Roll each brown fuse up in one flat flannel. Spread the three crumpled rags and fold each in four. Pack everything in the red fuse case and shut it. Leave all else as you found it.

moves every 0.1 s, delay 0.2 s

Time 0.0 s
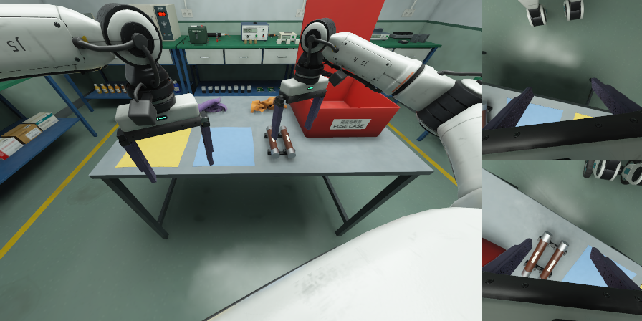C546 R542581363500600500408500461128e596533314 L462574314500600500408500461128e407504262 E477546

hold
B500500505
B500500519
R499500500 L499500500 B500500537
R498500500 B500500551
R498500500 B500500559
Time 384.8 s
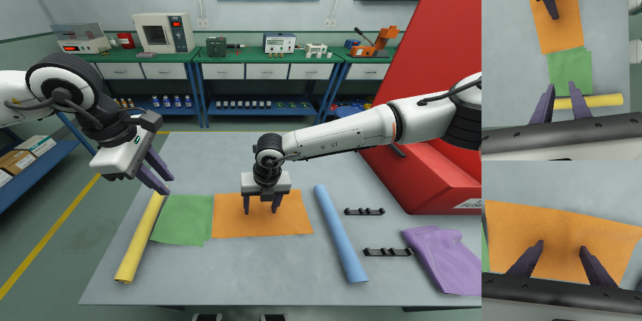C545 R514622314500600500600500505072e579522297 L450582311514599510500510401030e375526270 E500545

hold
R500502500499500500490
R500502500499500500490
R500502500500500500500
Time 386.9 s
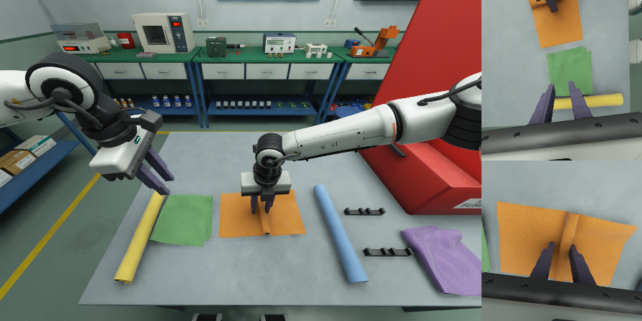C545 R514622314500600501600500505033e579522297 L450582312514598510500510401030e375526270 E500545

R499502499500500500496
hold
hold
hold
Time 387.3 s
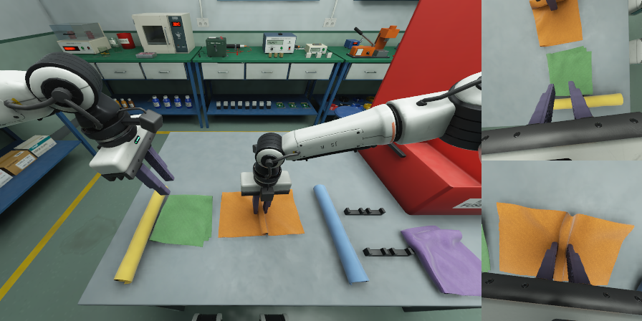C545 R514622314500600500600500504020e579522297 L450582312514599510500510401030e375526270 E500545

R500502500500500500490
R500502500500500500490
R500502500500500500492
hold
R500502499500500500492
hold
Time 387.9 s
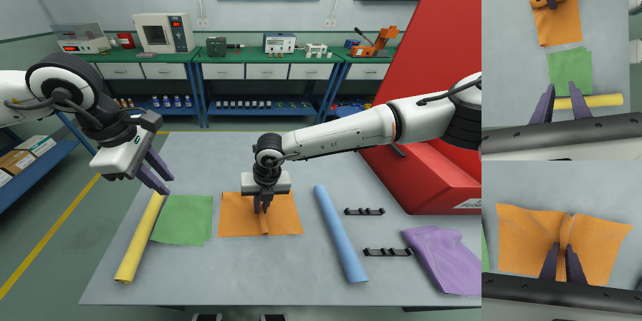C545 R514622314500600500600500504015e579522297 L450582312514599510500510401030e375526270 E500545

hold
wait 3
R500502500499500500510
hold
R500502499500500500518
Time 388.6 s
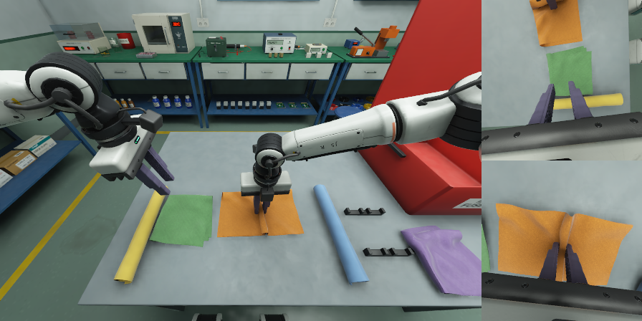C545 R514622314500600500600500504015e579522297 L450582312514599510500510401030e375526270 E500545

hold
R500502500
hold
R500502500500500500516
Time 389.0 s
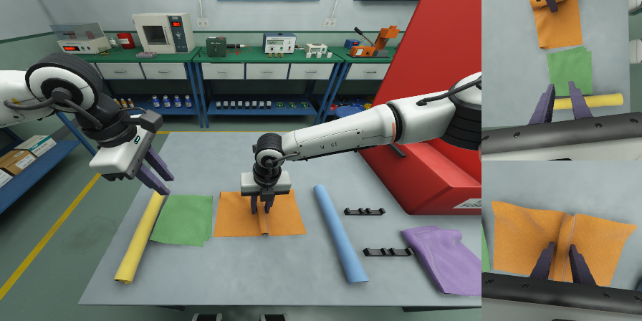C545 R514622314500600500600500504033e579522297 L450582312514599510500510401030e375526270 E500545

hold
hold
hold
R500502499499500500516
hold
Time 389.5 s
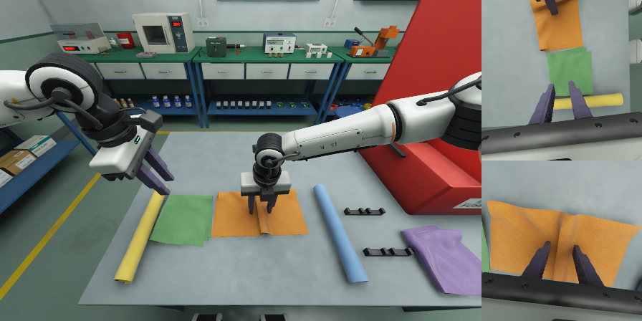C545 R514622314500600501600500504048e579522297 L450582312514599510500510401030e375526270 E500545

R501502500500500500500
hold
hold
hold
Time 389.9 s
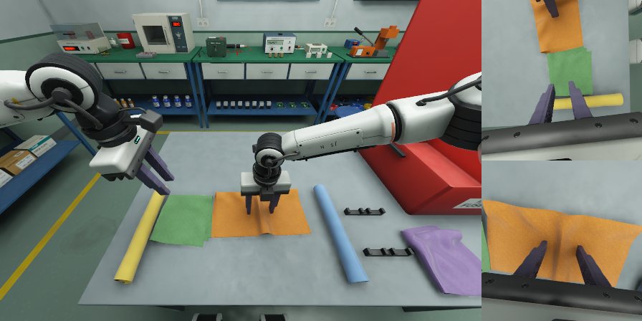C545 R514622314500600500600500504064e579522297 L450582311514599510500510401030e375526270 E500545

R500502500500500500490
R500502500500500500490
R501502500500500500490
hold
R500502500500500500497
hold
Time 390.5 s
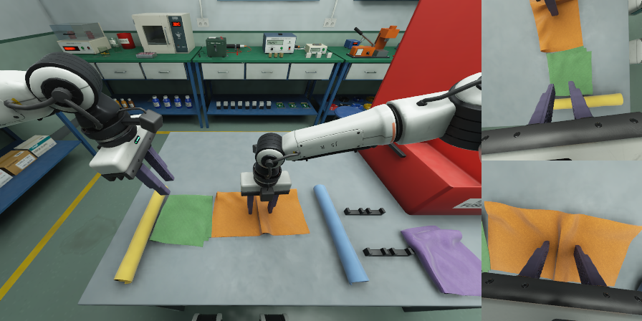C545 R514622314500600500600500504054e579522297 L450582312514598510500510401030e375526270 E500545

hold
hold
R501502499499500500490
R501502499499500500490
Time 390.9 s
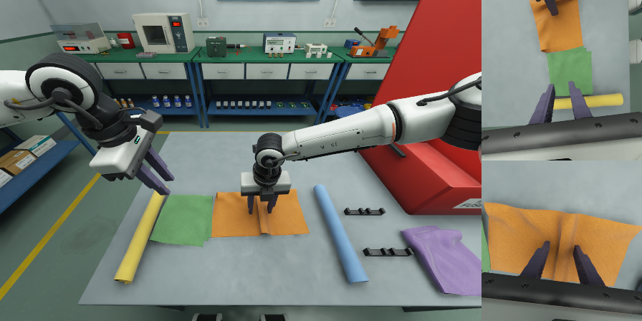C545 R514622314500600500600500504051e579522297 L450582312514598510500510401030e375526270 E500545

R501502500500500500496
hold
hold
hold
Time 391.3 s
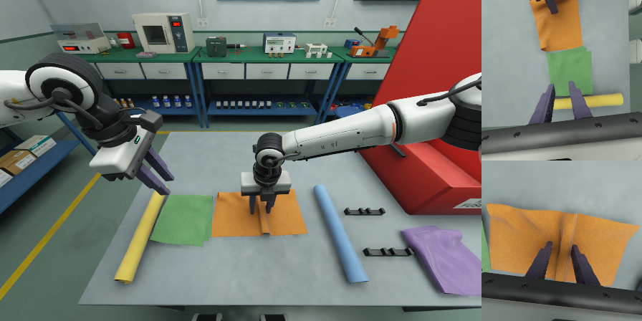C545 R514622314500600500600500505042e579522297 L450582312514598510500510401030e375526270 E500545

hold
hold
R500502500500500500490
R500502500500500500490
R500502499500500500495
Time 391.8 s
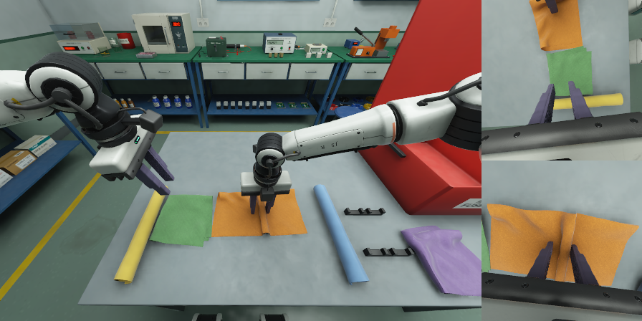C545 R514622314500600500600500504028e579522297 L450582312514599510500510401030e375526270 E500545

hold
hold
hold
hold
hold
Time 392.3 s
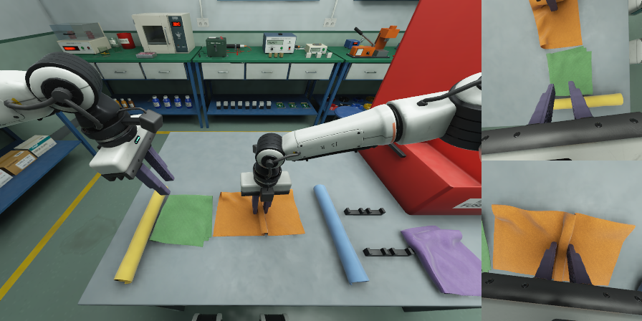C545 R514622314500600501600500504023e579522297 L450582311514599510500510401030e375526270 E500545

R501502500499500500490
R501502500499500500490
R500502500500500500493
hold
hold
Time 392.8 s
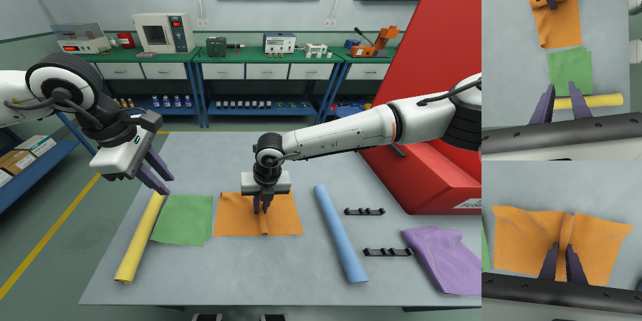C545 R514622314500600500600500504016e579522297 L450582312514598510500510401030e375526270 E500545

R501502500500500500504
R501502500500500500490
hold
hold
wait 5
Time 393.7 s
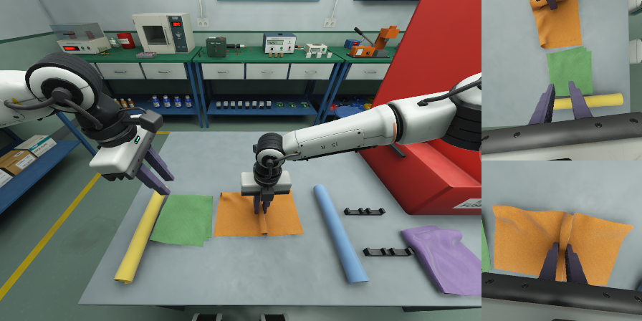C545 R514622314500600500600500504015e580522297 L450582312514598510500510401030e375526270 E500545

R500502500500500499493
R500502499500500500493
R500502499500500500493
hold
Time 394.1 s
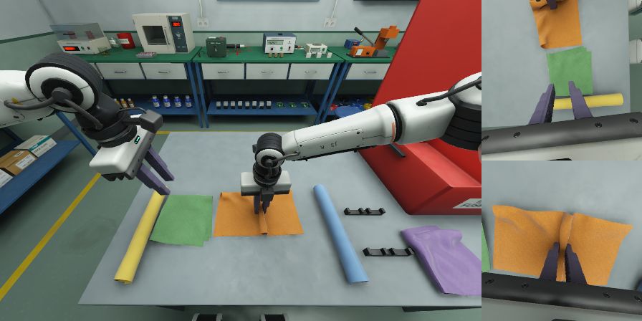C545 R514622314500600501600500504014e579522297 L450582311514598510500510401030e375526270 E500545

hold
R500502500499500500510
R500502500499500500504
R500502499500500500522
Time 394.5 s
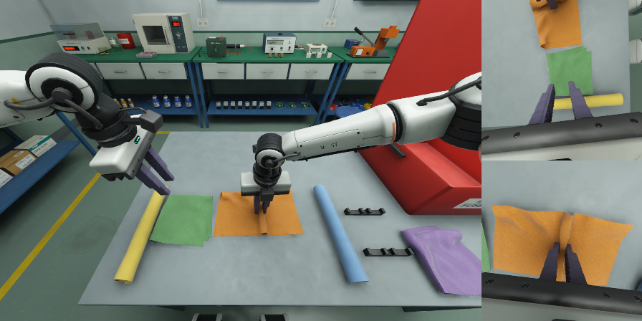C545 R514622314500600500600500504014e579522297 L450582312514599510500510401030e375526270 E500545

hold
hold
hold
R500502500500500500517
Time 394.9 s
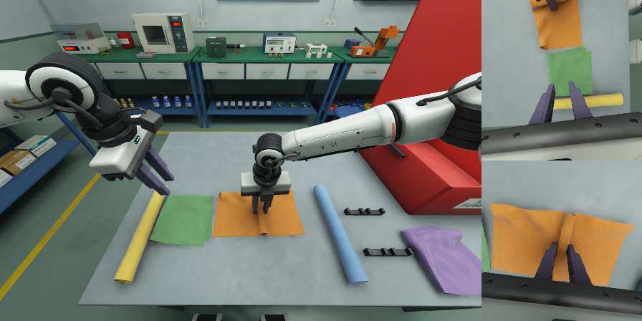C545 R514622314500600500600500504035e579522297 L450582312514599510500510401030e375526270 E500545

hold
hold
hold
R501502500499500500517
hold
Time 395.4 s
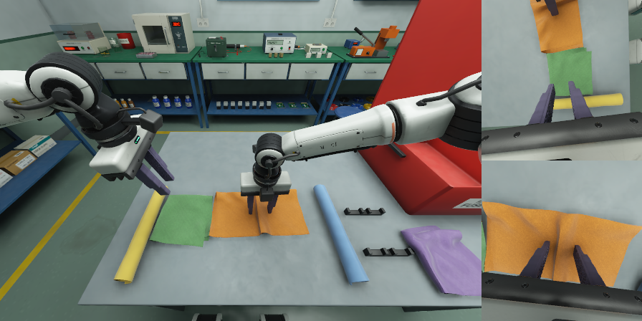C545 R514622314500600500600500504052e579522297 L450582312514599510500510401030e375526270 E500545

R501502500500500500500
hold
hold
hold
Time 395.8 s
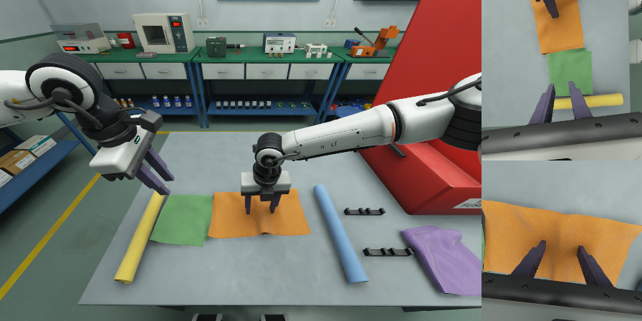C545 R514622314500600500600500504069e579522297 L450582312514598510500510401030e375526270 E500545

R500500500
R500498500
R500496500
R500496500500500500505
R499498500
R498499500500500500511
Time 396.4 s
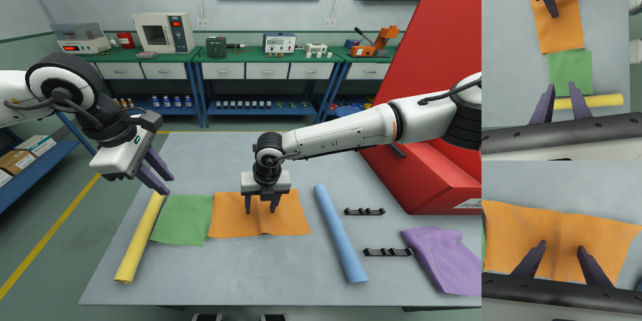C545 R514621314500600500600500504069e580521296 L450582311514599510500510400030e375526270 E500545

R497500500
R497500500
R499502500
R500504500
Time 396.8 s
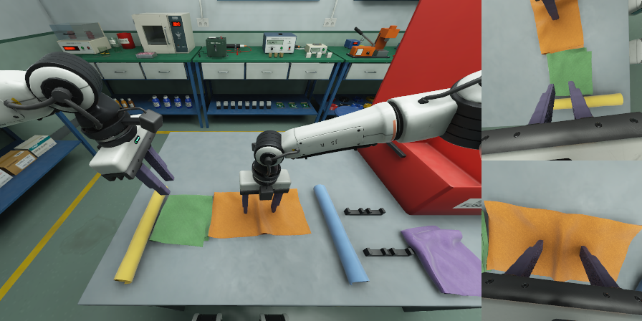C545 R513620314500600500600500504080e579521297 L450582311514599510500510400030e375526270 E500545

R500505500
R500505500
hold
R500502500500500500492
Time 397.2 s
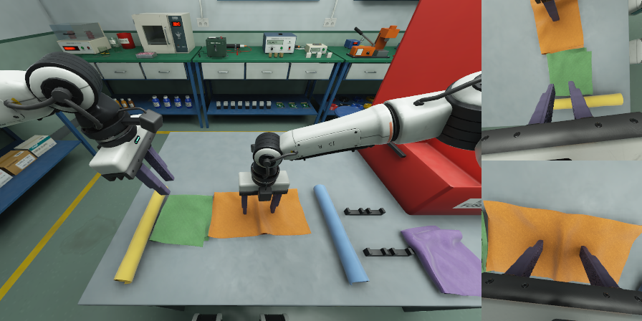C545 R513622314500600500600500504080e578522297 L450582311514599510500510400030e375526270 E500545

hold
hold
hold
hold
hold
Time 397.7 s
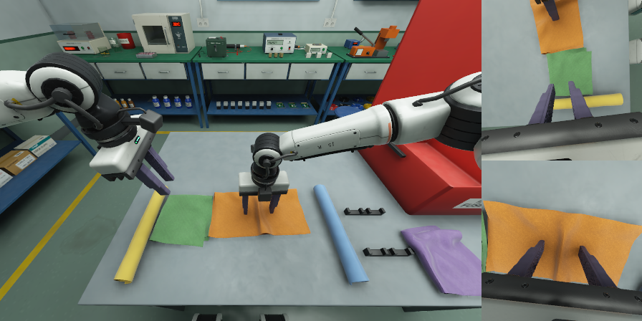C545 R512622314500600500600500504072e578522297 L450582311514599510500510401030e375526270 E500545

R500502500500500500492
hold
hold
hold
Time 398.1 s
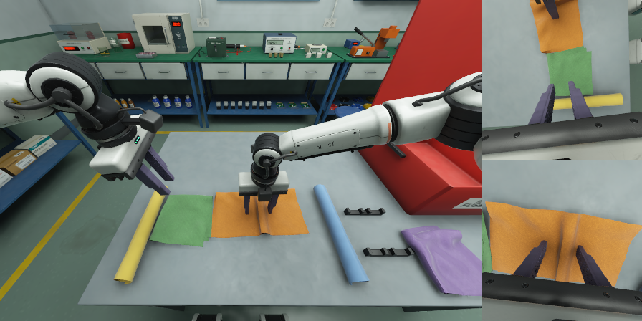C545 R512622314500600500600500504065e578522297 L450582311514599510500510401030e375526270 E500545

R500502500500500500490
hold
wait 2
R501502500500500500490
hold
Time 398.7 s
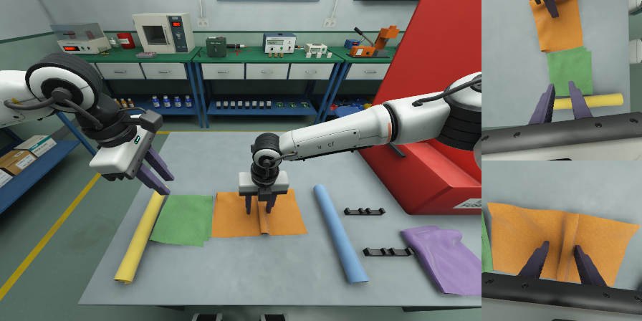C545 R512622314500600500600500504055e578522297 L450582312514598510500510401030e375526270 E500545

hold
hold
R500502500500500500490
R500502500500500500490
R500502500500500500497
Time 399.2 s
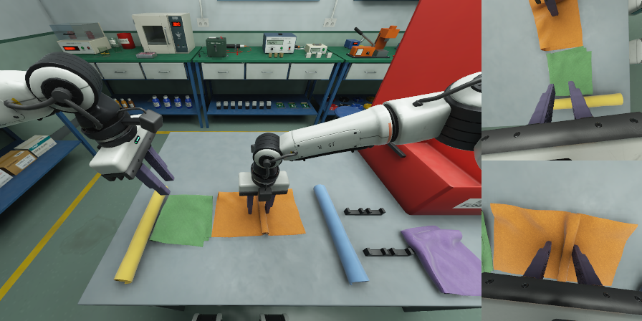C545 R512622314500600500600500504036e578522297 L450582312514598510500510401030e375526270 E500545

hold
R501502500500500500490
R501502500500499500490
R500502500500499500496
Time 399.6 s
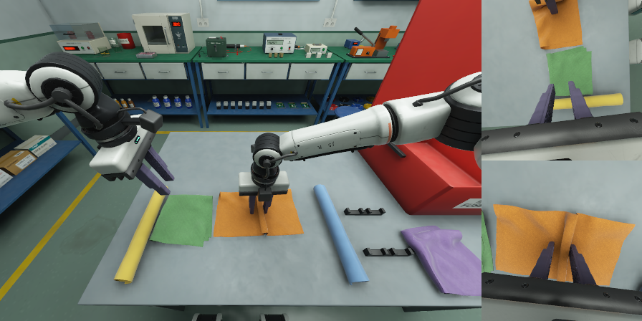C545 R512622314500600500600500504024e578522297 L450582312514599510500510401030e375526270 E500545

hold
R500502499500500500490
hold
hold
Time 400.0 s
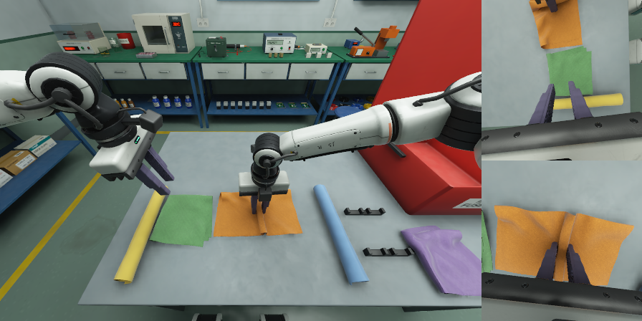C545 R513622314500600500600500505016e578522297 L450582311514599510500510401030e375526270 E500545

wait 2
R500503500499500500490
hold
R500503499500500500494
hold
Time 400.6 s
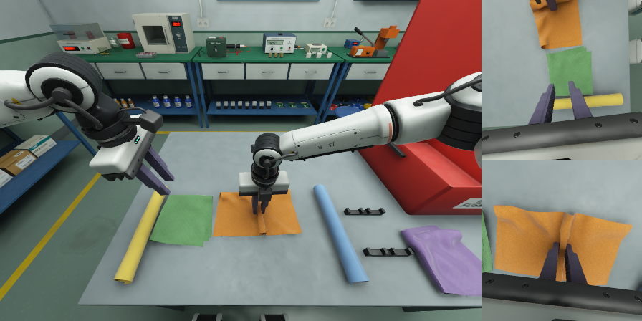C545 R513622314500600500600500505014e578522297 L450582312514598510500510401030e375526270 E500545

R500503500500500500493
hold
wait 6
R500501499500500500510
R500499499500500500503
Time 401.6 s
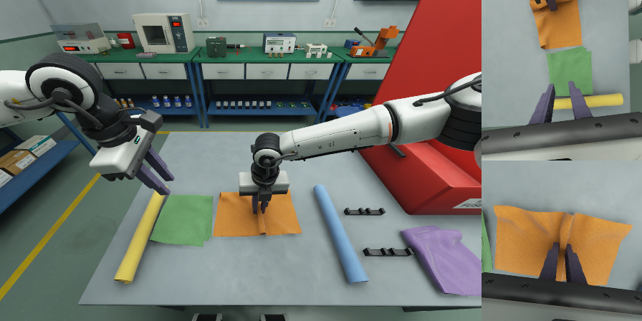C545 R513622314500600500600500505015e578522297 L450582312514599510500510401030e375526270 E500545

R500498500
R501497500500500500510
R502497500
R503499500500500500513
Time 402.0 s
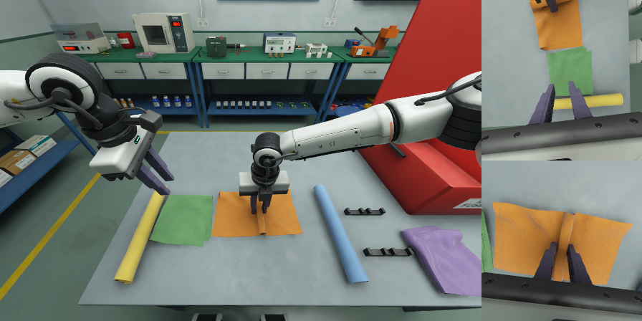C545 R513621314500600500600500505017e579522297 L450582311514599510500510400030e375526270 E500545

R504500500
R504501500
R502502500
R500503500
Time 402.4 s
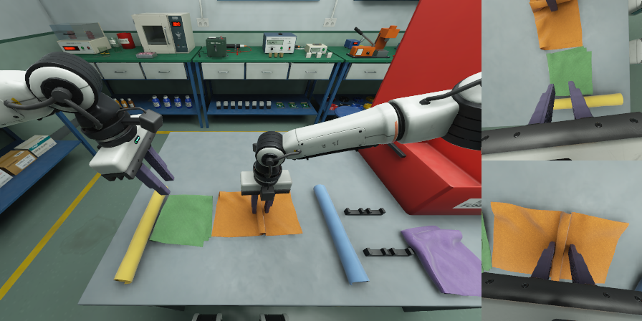C545 R514621314500600500600500505030e580521296 L450582311514599510500510400030e375526270 E500545

R500504500
R500504500
hold
R500502500500500500492
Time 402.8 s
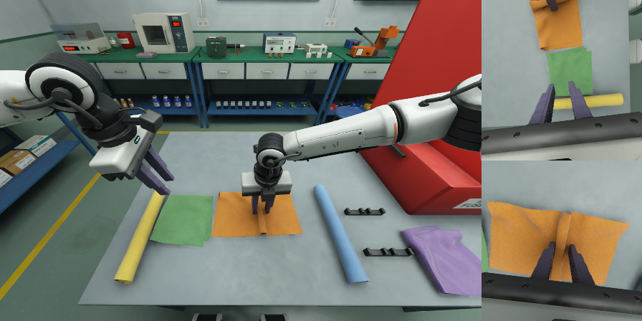C545 R514622314500600500600500505030e580522297 L450582312514598510500510401030e375526270 E500545

R498502500
R497502500500500500490
R496502500
R496502500500500500490
R497502500500500500490
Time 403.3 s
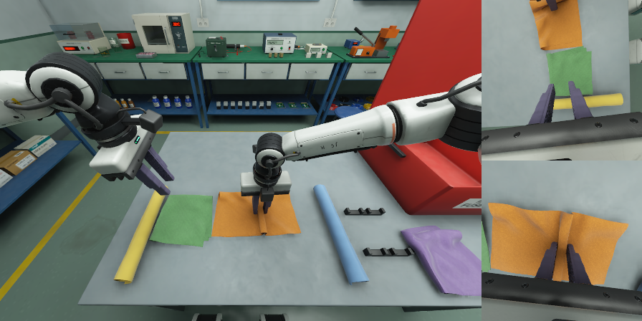C545 R514622314500600500600500505021e579522297 L450582311514599510500510401030e375526270 E500545

R498502500500500500492
R499502500500500500493
R499503500500500500493
R499503500500500500493
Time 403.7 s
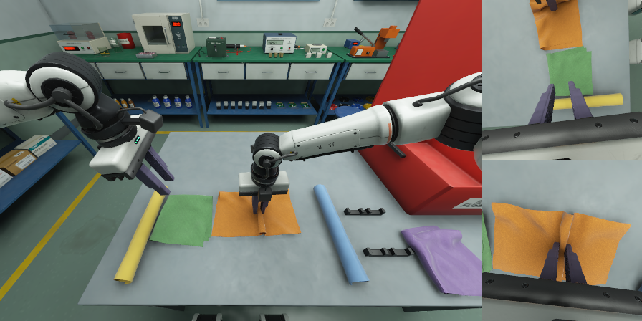C545 R512622314500600500600500505013e578522297 L450582311514599510500510401030e375526270 E500545

R500502500500500500493
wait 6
R500502500499500497510e490497502
R500501500499500493503
R500500500500500490500
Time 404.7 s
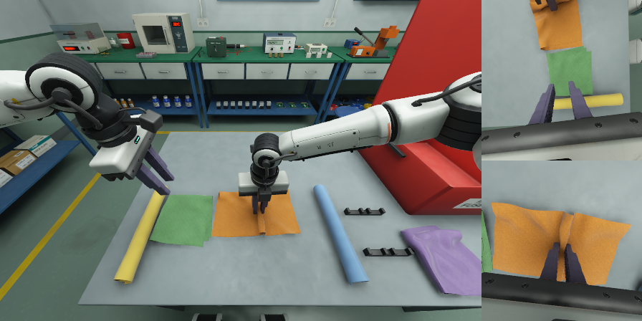C545 R512622314501600500600499505022e576522297 L450582312514599510500510401030e375526270 E500545

R500500500501500489503
R501500500500500493500
R503501500500501497519
R505501500
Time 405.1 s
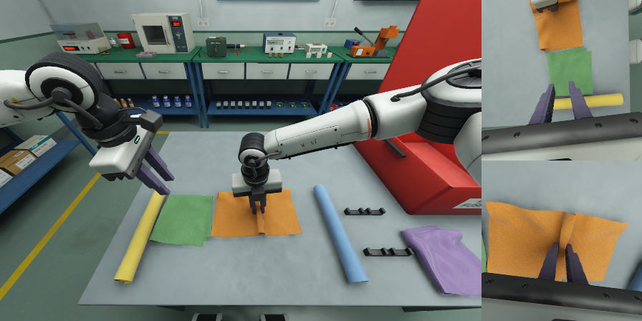C545 R512621314515599500599485505016e568520299 L450582311514599510500510400030e375526270 E500545

R505501500
R505502500
R505502500500499500500
R504503500500499504500
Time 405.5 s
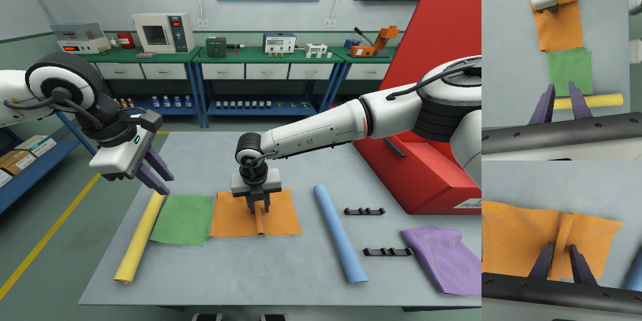C545 R514621314515599500599485504036e569520299 L450582312514598510500510401030e375526270 E500545

R503504500499500509500
R502505500499500510500
R501504500500500509500
hold
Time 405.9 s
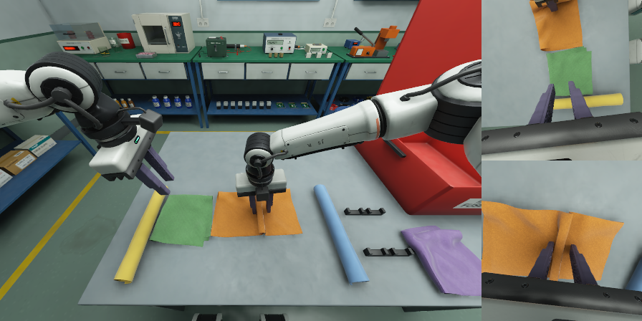C545 R515621314506600500600494505036e577521297 L450582311514598510500510401030e375526270 E500545

hold
hold
R500502499500500500492
hold
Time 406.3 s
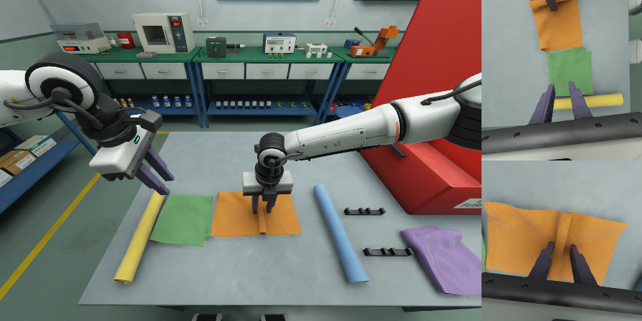C545 R515622314500600500600500505035e580521296 L450582311514598510501510401030e375526270 E500545

hold
hold
hold
hold
R500502500500500500493
